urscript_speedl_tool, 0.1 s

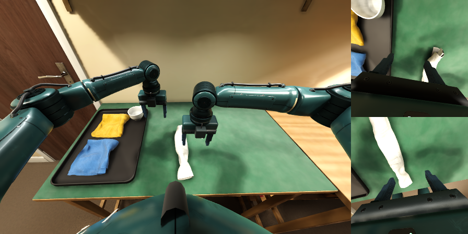R 79 386 285, 0 100 0, 100 0 -1, 80. L -96 376 436, 0 100 0, 100 0 -1, 80. Base. Head 0 42. Camera 1310, 0 67 74, 100 0 0

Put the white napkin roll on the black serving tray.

speedl(in_tool([-0.019, -0.054, 0.070, 0.00, 0.00, 0.00]), a=5) # right
rq_move(70) # right
speedl(in_tool([-0.001, 0.176, 0.081, 0.00, 0.00, 0.00]), a=5) # left
rq_move(69) # left
set_base([0.000, 0.000, 0.00])
set_head([0.00, 0.00])
